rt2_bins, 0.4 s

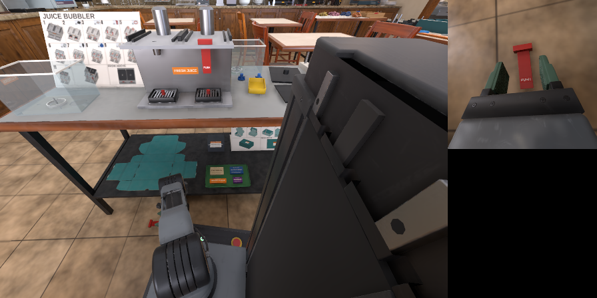R 390 -301 58, 83 15 -53, 17 -99 0, 56. Base. Head -83 43. Camera -50 84 1051, 9 -73 -68, -99 -12 0

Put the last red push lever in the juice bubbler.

0 148 132 129 121 168 127 88 128 128 128 128 128
